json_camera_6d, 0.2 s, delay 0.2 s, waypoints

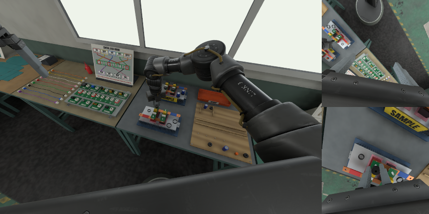R -30 -17 735, 0 61 79, 94 -28 21, 24. L -366 -75 274, 0 61 79, -94 28 -22, 110. Base. Camera 1533, 0 -61 -79
{"right": {"position": [-0.030, -0.017, 0.735], "rotation": [-0.351, -0.744, 0.568, 0.936, -0.277, 0.215], "gripper": 0.024}, "left": {"position": [-0.366, -0.075, 0.274], "rotation": [0.352, 0.741, -0.573, -0.936, 0.276, -0.218], "gripper": 0.110}, "base": [0.000, 0.000, 0.000]}

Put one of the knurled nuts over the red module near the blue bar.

{"right": {"position": [-0.030, -0.015, 0.738], "rotation": [-0.347, -0.745, 0.570, 0.938, -0.272, 0.216], "gripper": 0.000}, "left": {"position": [-0.366, -0.075, 0.274], "rotation": [0.352, 0.741, -0.573, -0.936, 0.275, -0.219], "gripper": 0.110}, "base": [0.000, 0.000, 0.001]}
